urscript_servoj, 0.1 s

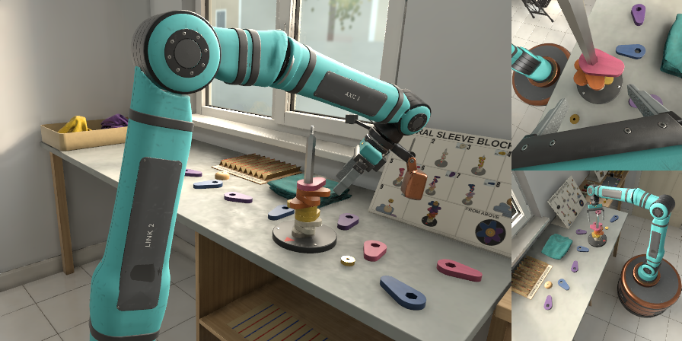R joints 15 6 101 24 100 41, 620 -55 168, -31 49 -81, 84 54 1, 107. Base. Camera -186 -596 467, 66 70 -28, 73 -68 3
servoj([0.2576, 0.1067, 1.7548, 0.4174, 1.7433, 0.7113])
rq_move(7)
set_base([0.000, 0.000, 0.0000])

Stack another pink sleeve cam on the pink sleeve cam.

servoj([0.2107, 0.1914, 1.6816, 0.1544, 1.8023, 0.2635])
rq_move(89)
set_base([0.000, 0.000, -0.0001])
